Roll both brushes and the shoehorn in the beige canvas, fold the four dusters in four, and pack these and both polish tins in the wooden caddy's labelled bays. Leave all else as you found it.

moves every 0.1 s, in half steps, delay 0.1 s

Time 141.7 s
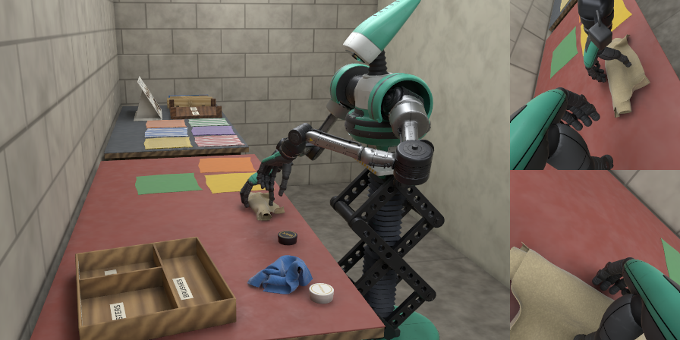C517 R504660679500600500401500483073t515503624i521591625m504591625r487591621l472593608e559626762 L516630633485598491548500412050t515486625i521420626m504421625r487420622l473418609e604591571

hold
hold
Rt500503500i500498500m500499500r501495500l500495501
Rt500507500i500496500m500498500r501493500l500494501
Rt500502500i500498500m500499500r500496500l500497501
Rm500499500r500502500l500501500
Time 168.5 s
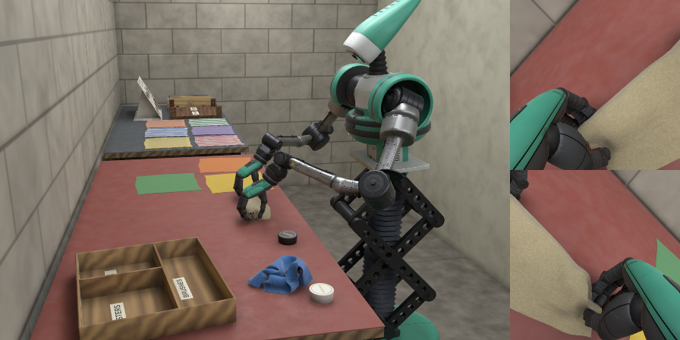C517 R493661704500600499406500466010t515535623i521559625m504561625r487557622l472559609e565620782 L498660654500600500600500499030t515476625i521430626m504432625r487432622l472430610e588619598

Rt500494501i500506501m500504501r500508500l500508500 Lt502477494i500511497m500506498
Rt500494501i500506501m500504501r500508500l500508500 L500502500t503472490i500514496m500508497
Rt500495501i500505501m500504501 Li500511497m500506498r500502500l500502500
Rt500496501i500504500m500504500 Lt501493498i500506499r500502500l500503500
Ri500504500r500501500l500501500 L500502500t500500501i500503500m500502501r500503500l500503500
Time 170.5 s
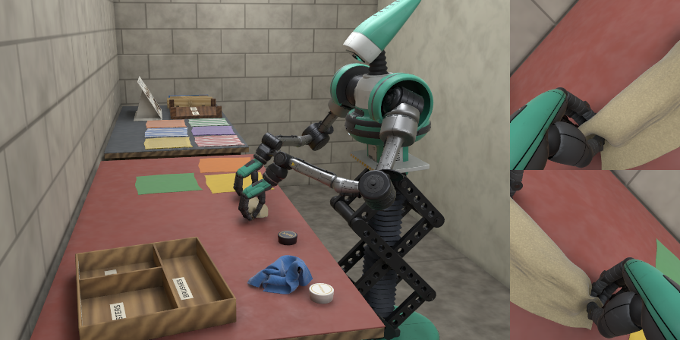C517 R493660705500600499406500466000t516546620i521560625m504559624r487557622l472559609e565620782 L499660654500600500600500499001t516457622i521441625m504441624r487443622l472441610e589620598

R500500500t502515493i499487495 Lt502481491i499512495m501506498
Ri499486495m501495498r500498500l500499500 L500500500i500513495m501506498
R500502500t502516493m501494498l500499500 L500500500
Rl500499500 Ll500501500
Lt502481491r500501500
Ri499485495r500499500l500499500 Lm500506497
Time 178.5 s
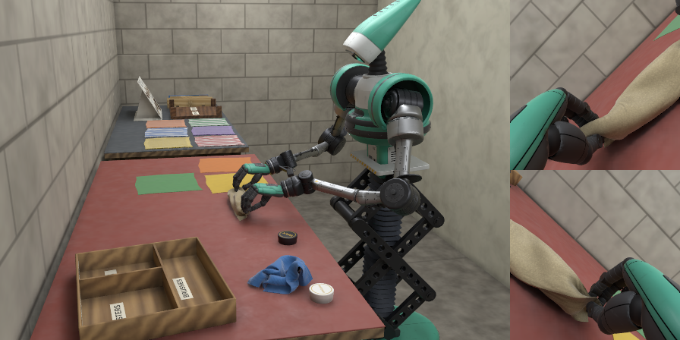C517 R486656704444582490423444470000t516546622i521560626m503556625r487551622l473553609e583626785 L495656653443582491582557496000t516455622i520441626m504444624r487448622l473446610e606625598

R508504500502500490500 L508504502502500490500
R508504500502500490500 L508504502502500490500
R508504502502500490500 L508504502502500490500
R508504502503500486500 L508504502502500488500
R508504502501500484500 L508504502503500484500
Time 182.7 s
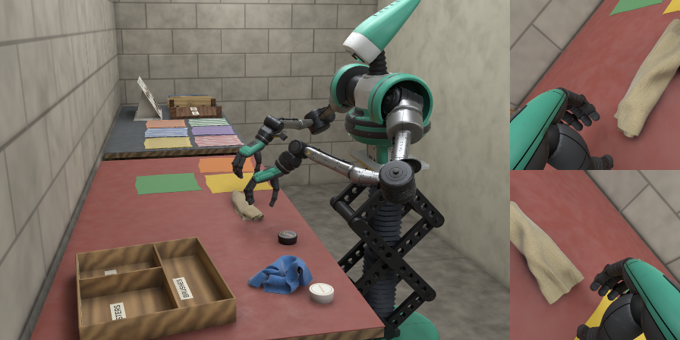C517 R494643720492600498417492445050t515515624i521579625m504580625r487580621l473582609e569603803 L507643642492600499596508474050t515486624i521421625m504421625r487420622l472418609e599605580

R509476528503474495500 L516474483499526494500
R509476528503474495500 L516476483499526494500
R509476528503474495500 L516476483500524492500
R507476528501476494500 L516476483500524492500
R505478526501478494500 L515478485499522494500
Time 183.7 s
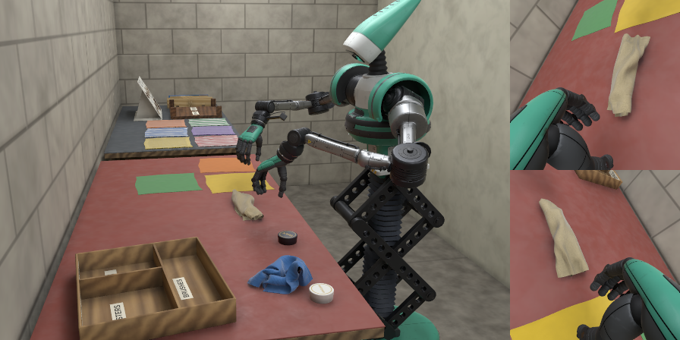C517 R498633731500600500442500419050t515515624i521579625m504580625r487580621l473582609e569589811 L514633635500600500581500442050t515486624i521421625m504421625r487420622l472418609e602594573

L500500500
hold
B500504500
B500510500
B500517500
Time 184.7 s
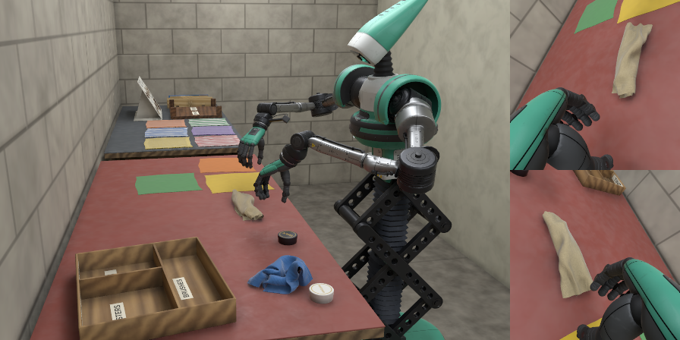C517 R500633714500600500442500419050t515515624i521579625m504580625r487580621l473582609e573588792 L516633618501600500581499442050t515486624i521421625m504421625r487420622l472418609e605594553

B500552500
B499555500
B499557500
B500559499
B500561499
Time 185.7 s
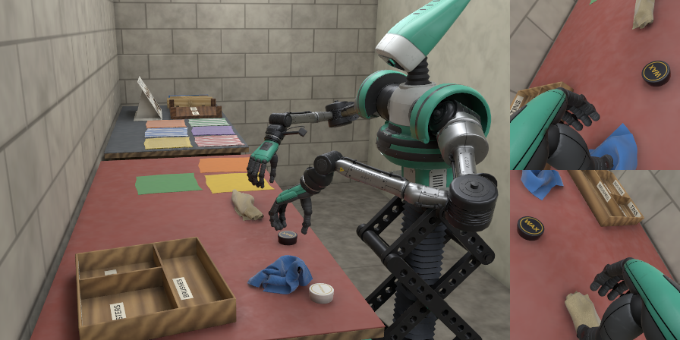C517 R511633652500600500442500419050t515515624i521579625m504580625r487580621l473582609e583588729 L527633556501600500581500442050t515486624i521421625m504421625r487420622l472418609e615594491

B500549500
B499544500
B499539500
B500533500
B500527500
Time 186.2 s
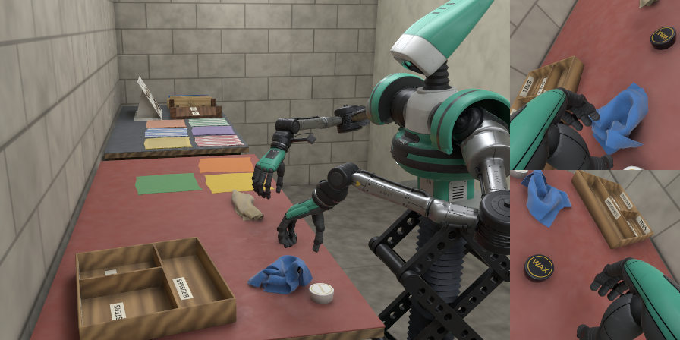C517 R515633628500600500442500419050t515515624i521579625m504580625r487580621l473582609e587589707 L531633532500600500581500442050t515486624i521421625m504421625r487420622l472418609e619594468

B500520500
B500513500
B500506500
hold
hold
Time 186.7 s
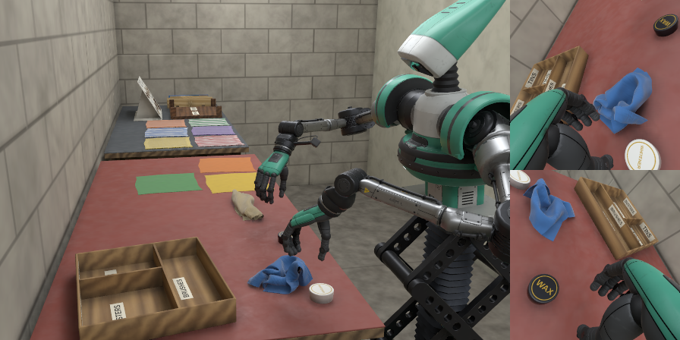C517 R516633620500600500442500419050t515515624i521579625m504580625r487580621l473582609e588589700 L532633524501600500581500442050t515486624i521421625m504421625r487420622l472418609e620594462

hold
hold
hold
R502500488500498500500t500503500i500497500m500496500r500496500l500497500
R502502478500496500500t501508500m500498500
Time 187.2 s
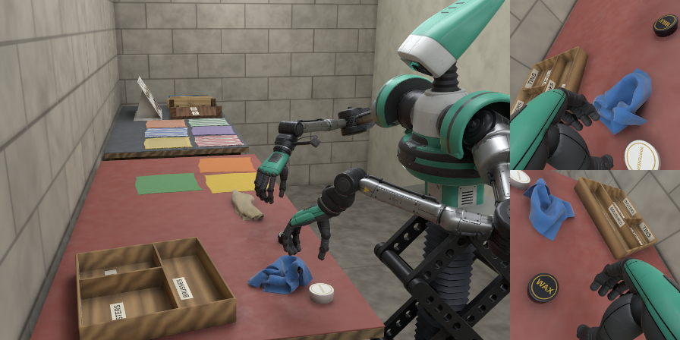C517 R516633620500600500442500419050t515515624i521579625m504579625r487580621l473582609e588589700 L532633525501600500581500442050t515486624i521421625m504421625r487420622l472418609e620594462

R504506462500494500500t500503500i500498500m500498500r500498500l500498500
R504508450500494500500t500507500i500497500m500498500r500499500l500499500
R504506442500492500500t500498500i500499500m500499500
R506508438500492500500t500498500
R507508436500492500500
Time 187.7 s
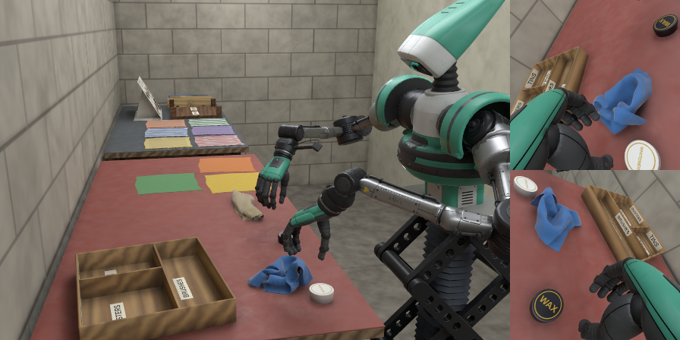C517 R517635608500600500447500415040t515520624i521575625m504576625r487576621l473579609e581599692 L532633525501600500581500442050t515486624i521421625m504421625r487420622l472418609e620594462

R506508438500490500500
R505508438500490502500
R506508438500492502500
R506508438500492500500
R505508438500490500500
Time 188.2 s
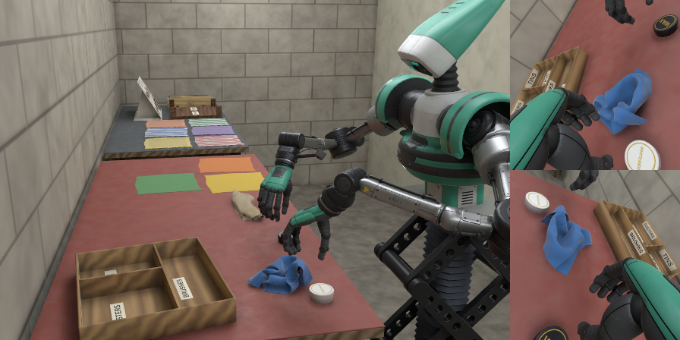C517 R519637591500600500455500411043t515518624i521575625m504576625r487576621l473579609e573606680 L532633525501600500581500442050t515486624i521421625m504421625r487420622l472418609e620594462

R505510438500490500500
R504512440500490500500
R499522445
R494530448500496500500
R490538457
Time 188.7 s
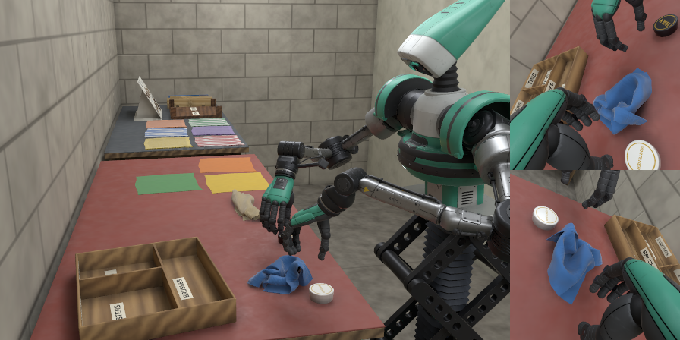C517 R519642574501600501462501408043t515518624i521575625m504576625r487576621l473579609e567611666 L532633525501600500581500442050t515486624i521421625m504421625r487420622l472418609e620594462

R486540469
R488536479
R492524488
R497512493
hold
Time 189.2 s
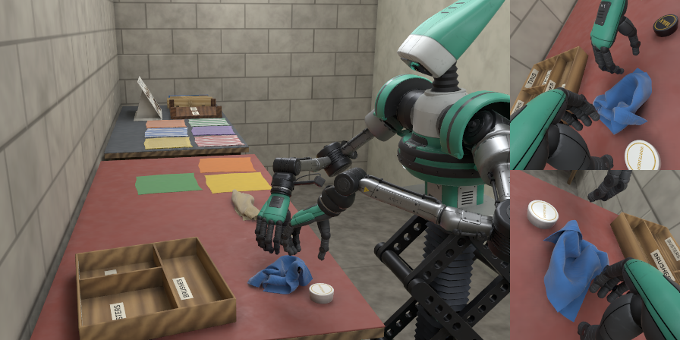C517 R516651568501600501462501407043t515518624i521575625m504576625r487576621l473579609e567614661 L532633525501600500581500442050t515486624i521421625m504421625r487420622l472418609e620594462

hold
hold
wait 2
R500498502
hold
hold
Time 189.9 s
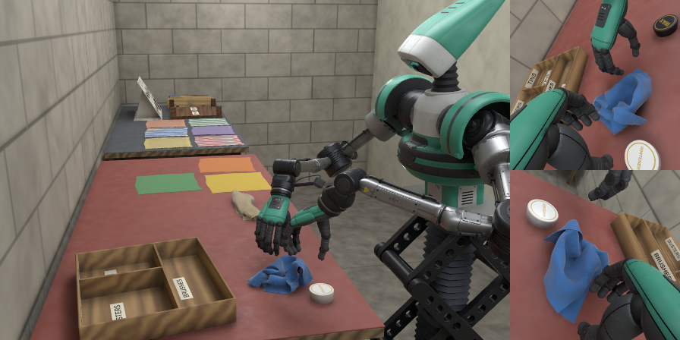C517 R516651568500600501462501407043t515518624i521575625m504576625r487576621l473579609e567613661 L532633525501600500581500442050t515486624i521421625m504421625r487420622l472418609e620594462

hold
R500502500
R500508500
R502514500
R502518500
R502520500
R502522498
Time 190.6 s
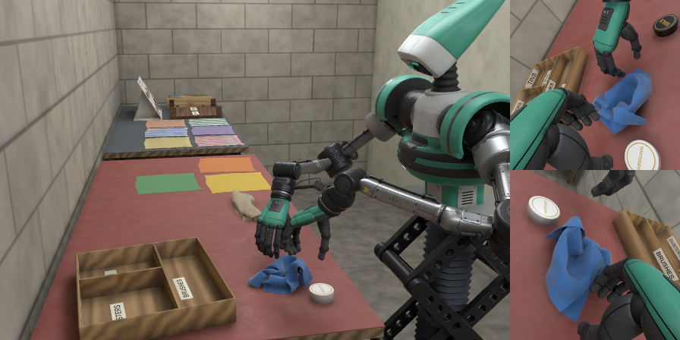C517 R516654568500600501462501407043t515518624i521575625m504576625r487576621l473579609e568615661 L532633525501600500581500442050t515486624i521421625m504421625r487420622l472418609e620594462

R504520499502500500500
R504518499
R504514499
R504510499
hold
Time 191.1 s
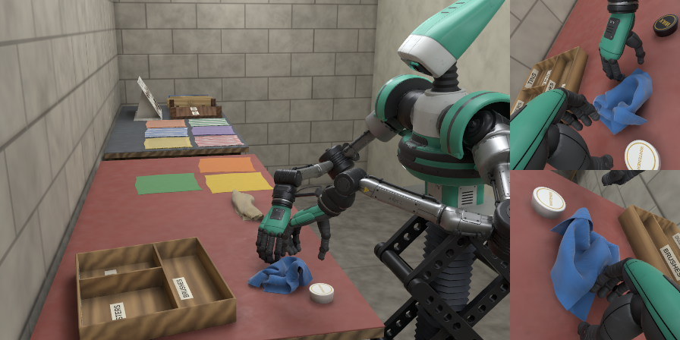C517 R517659567500600502462502407043t515518624i521575625m504576625r487576621l473579609e569616660 L532633525501600500581500442050t515486624i521421625m504421625r487420622l472418609e620594462

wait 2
R500500500
R500504500
R502506500
R502504500
R500504500
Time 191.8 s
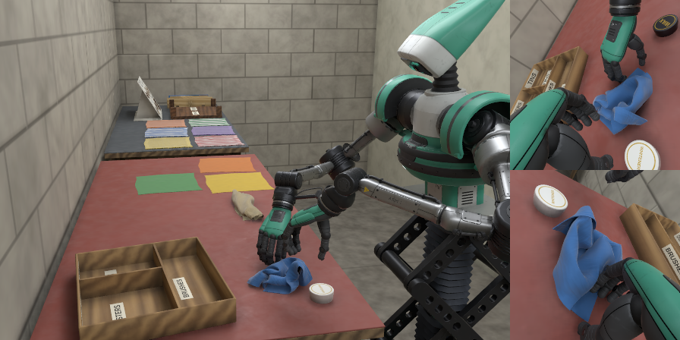C517 R518660567500600501462501407043t515518624i521575625m504576625r487576621l473579609e569616660 L532633525501600500581500442050t515486624i521421625m504421625r487420622l472418609e620594462

R500506502
hold
hold
Rt500502500i500498500m500498500r500498500l500497500
R500506500t500506499m500499500r500495500l500494500
Rt500502500i500499500m500498500r500498500l500498500
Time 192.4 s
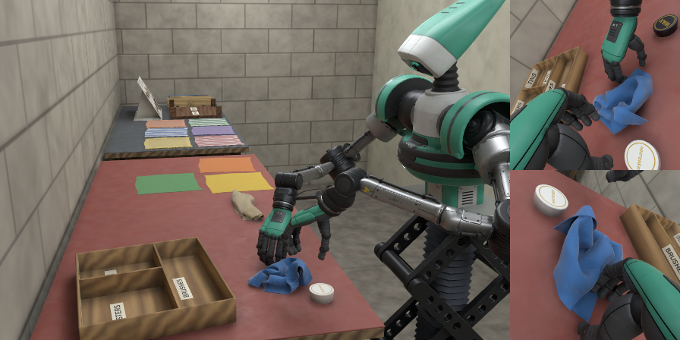C517 R518660567500600501462501407041t515519624i521575625m504575625r487575621l473577609e570616660 L532633525501600500581500442050t515486624i521421625m504421625r487420622l472418609e620594462

Rt500506499i500497500r500496500l500496500
Rt501512498i500493499m500496499r500497500l500497500
Rt500498500i500500501m500501500r500499500l500499500
Rt500505500i500497500m500498500r500497500l500498500
Rt499494502i500501501m500499501r500501500l500502500
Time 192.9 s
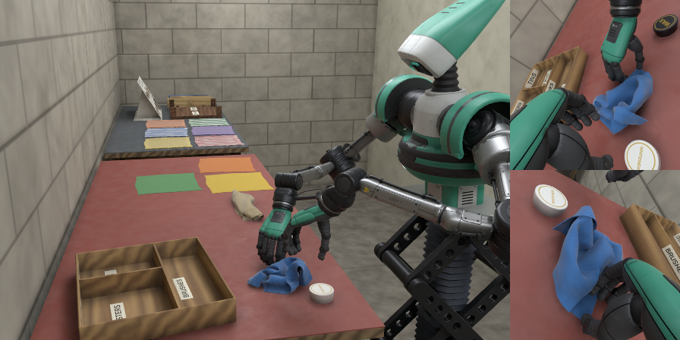C517 R517660567500600501462501407031t516526623i521571625m504573624r487571621l473572609e570616660 L532633525501600500581500442050t515486624i521421625m504421625r487420622l472418609e620594462

R500506502t500499501i500499501r500499500l500499500
Rt500499500i500499500m500501500r500497500l500497500
Rt501509498i500496499m500498499r500496500l500495500
Rt500502500i500497500m500495500r500498500l500498500
R500506500t500505499i500496500m500498500r500498500l500498500
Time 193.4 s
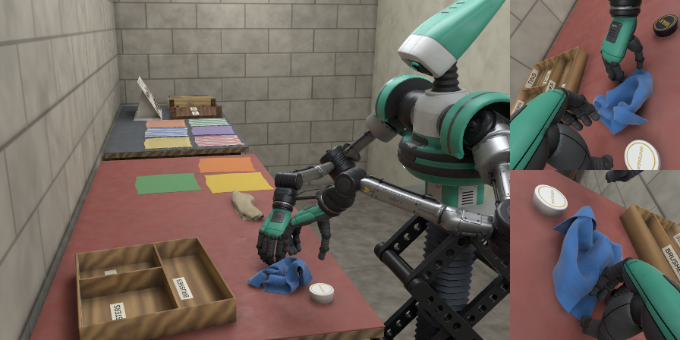C517 R517660567500600501462501407025t516530623i521568625m504570625r487567621l472569609e569616660 L532633525501600500581500442050t515486624i521421625m504421625r487420622l472418609e620594462

Rt501513496i500492498m500497499r500498500l500498500
Rt502523492i500487496m500495498r500497500l500497500
hold
R500504502t501511496m500496499r500498500l500498500
R500504500i499494499m500497500r500497500l500497500
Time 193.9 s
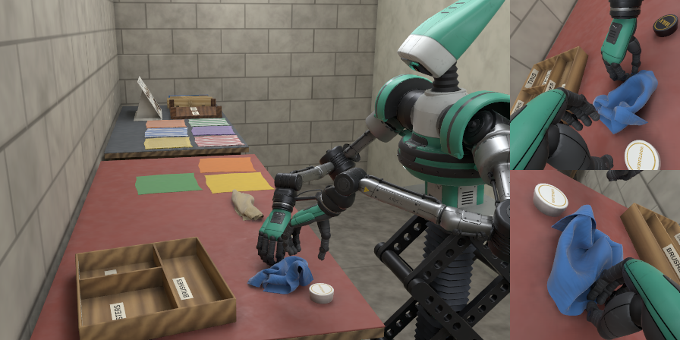C517 R517661567500600501462501407002t517545619i521559623m504564623r487564621l472566609e569616660 L532633525501600500581500442050t515486624i521421625m504421625r487420622l472418609e620594462

Rt500506498
Rt500504500i500495500r500497500l500497500
R500506502t500505498i500495499m500498500
Rt500506498i500494498r500498500l500498500
Rt500509497i500492498m500497500r500498500l500498500
R500506500t501511496i500491498
Ri500491497r500498500
Rt501513495i499490497m500497500r500498500l501498500
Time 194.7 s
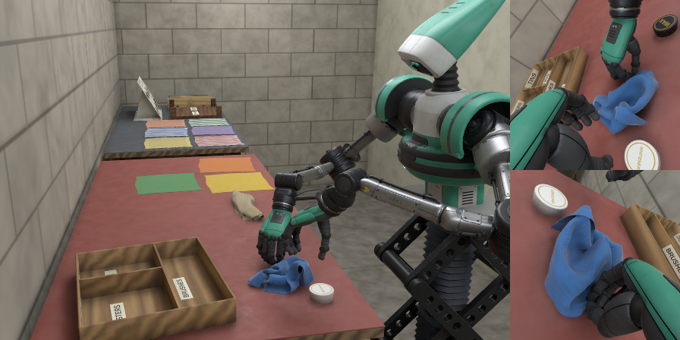C517 R517661567500600501462501407000t517545621i521558624m504559623r487558621l472560609e569616660 L532633525500600500581500442050t515486624i521421625m504421625r487420622l472418609e620594462

R500506500m500497499
Ri499489496l500498500
Rt501514494i500488496m500496499r500498500l500498500
R498506500
hold
R500506500t500515493i499487496m501497499r500499500l500499500
hold
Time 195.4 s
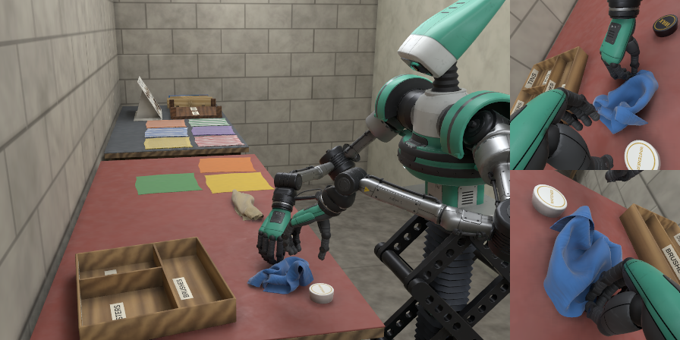C517 R517660566500600501462501407000t517545621i522558625m504556623r487554621l472556609e569616660 L532633525500600500581500442050t515486624i521421625m504421625r487420622l472418609e620594462

Rr500499500l500499500
R502506500m500497499l500499500
Rt501516493i499487495r500499500
hold
Rm500497499r500499500l500499500
Rt500516492i498486495
hold
R500498500500500500500
R497494504t502516493
R494486507r500499500
R496470509t503513494
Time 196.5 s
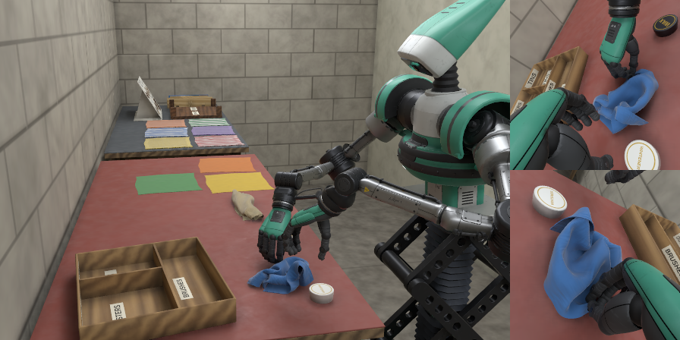C517 R517660567500600501462501407000t515549620i521557625m504553623r487553621l472555609e569616660 L532633525501600500581500442050t515486624i521421625m504421625r487420622l472418609e620594462

R496456511i499485494m500498499l500499500
R493448513t503513494
R491444513498500500500
R492446511
R491446513r500499500
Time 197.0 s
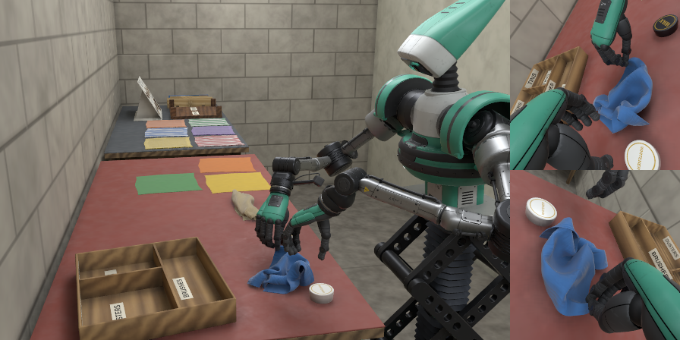C517 R515647570500600500462500407000t515550620i520557626m504554623r487552621l472554609e566612663 L532633525501600500581500442050t515486624i521421625m504421625r487420622l472418609e620594462

R491446513
R491444513498502500500
R491444513493506503500
R493446513491506504500
R493446513491506504500
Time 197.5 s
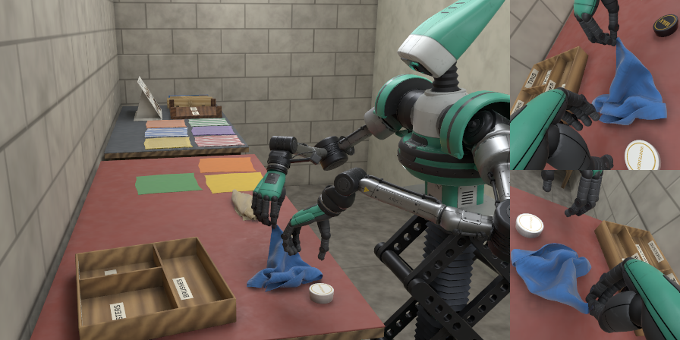C517 R513632573498600497460496409000t515550620i520558626m504554623r487551621l472554609e564608666 L532633525501600500581500442050t515486624i521421625m504421625r487420622l472418609e620594462

R492446511491508504500
R492446511491508504500
R491446513491506502500
R491446513493506503500
R492446511493506505500
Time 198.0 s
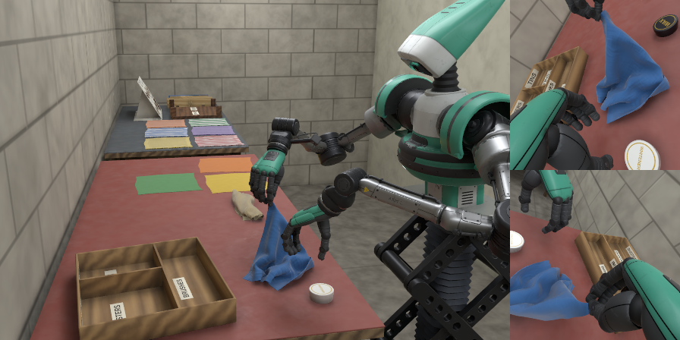C517 R510617576495599489454487412000t515550620i520558626m504554623r487551621l472554609e563605669 L532633525501600500581500442050t515486624i521421625m504421625r487420622l472418609e620594462

R492446511491506504500
R494446511491508504500
R493444513491506506500l500499500
R494446511489506506500
R494446511489504506500
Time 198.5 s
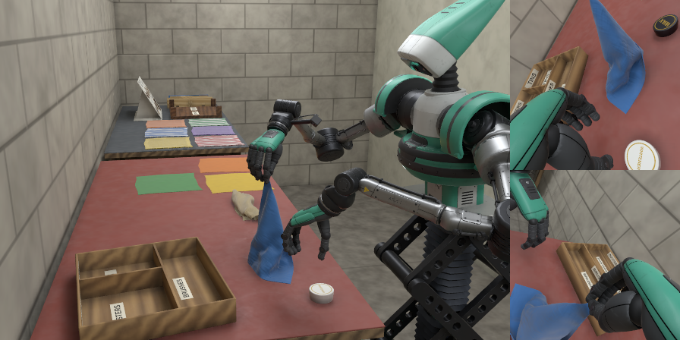C517 R508602579488597481450478416000t515550620i520558626m504554623r487551621l472553609e563602671 L532633525501600500581500442050t515486624i521421625m504421625r487420622l472418609e620594462

R494446511488504508500
R494446511488504508500
R496446509488504508500
R496444509488506508500
R496446509488506508500
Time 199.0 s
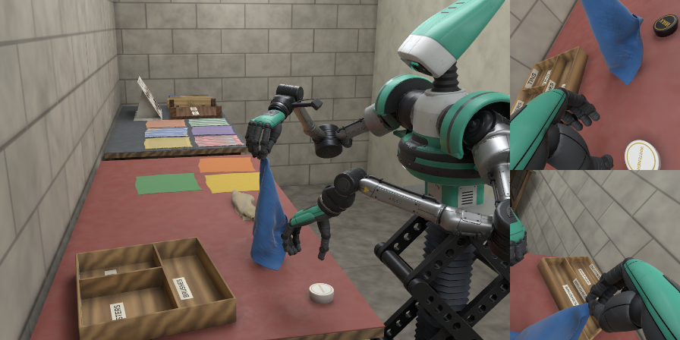C517 R506587581481594471448465422000t515550620i520558626m504554623r487551621l472553609e562599673 L532633525501600500581500442050t515486624i521421625m504421625r487420622l472418609e620594462

R496448509488504508500
R496452509488504508500
R496462507491502506500
R499474506495502503500
R500488502498502502500
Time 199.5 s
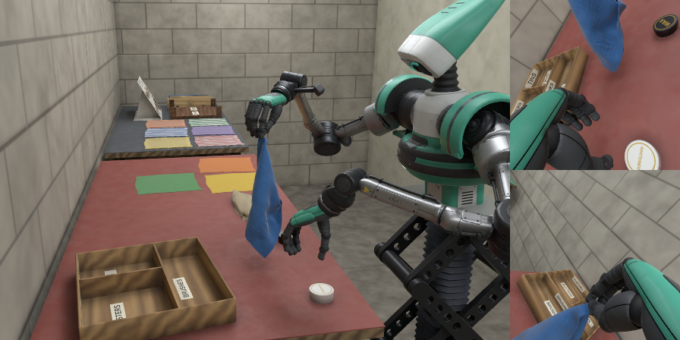C517 R504574583474589462448454428000t515550620i520558626m504554623r487551621l472553609e561598674 L532633525501600500581500442050t515486624i521421625m504421625r487420622l472418609e620594462

hold
R500500500
hold
hold
hold
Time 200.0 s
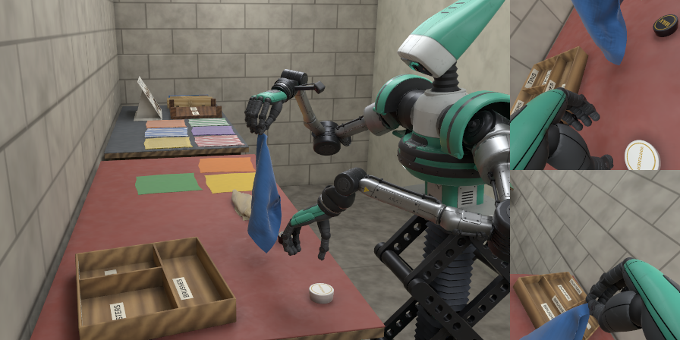C517 R504573583473588462448453428000t515550620i520558626m504554623r487551621l472553609e561598674 L532633525501600500581500442050t515486624i521421625m504421625r487420622l472418609e620594462

hold
hold
hold
hold
hold
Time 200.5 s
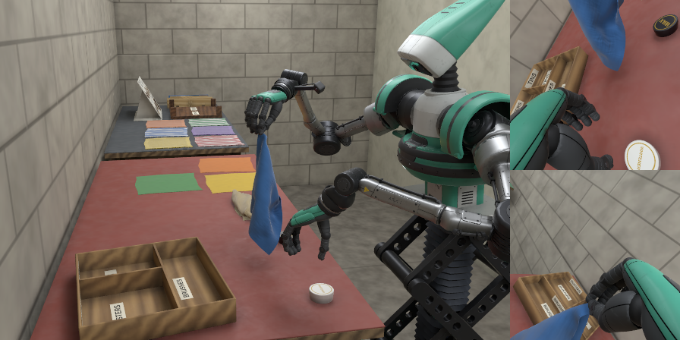C517 R504574583473588462448453428000t515550620i520558626m504554623r487551621l472553609e561598674 L532633525501600500581500442050t515486624i521421625m504421625r487420622l472418609e620594462

hold
hold
hold
hold
hold
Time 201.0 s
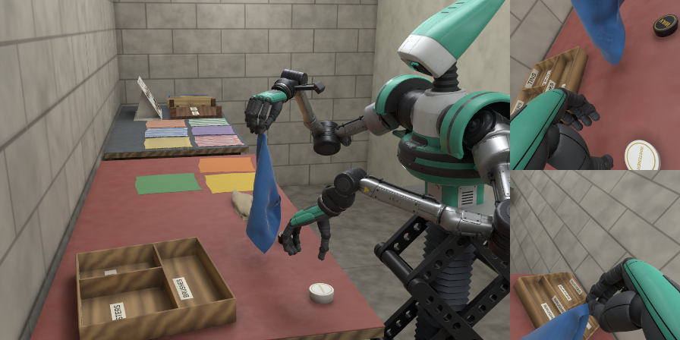C517 R504574583473588462448453428000t515550620i520558626m504554623r487551621l472553609e561598674 L532633525501600500581500442050t515486624i521421625m504421625r487420622l472418609e620594462

hold
hold
hold
hold
hold
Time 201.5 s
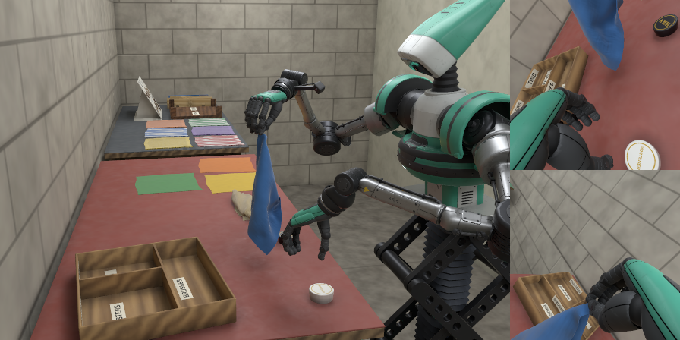C517 R504574583473588462448453428000t515550620i520558626m504554623r487551621l472553609e561598674 L532633525501600500581500442050t515486624i521421625m504421625r487420622l472418609e620594462

hold
hold
hold
hold
hold
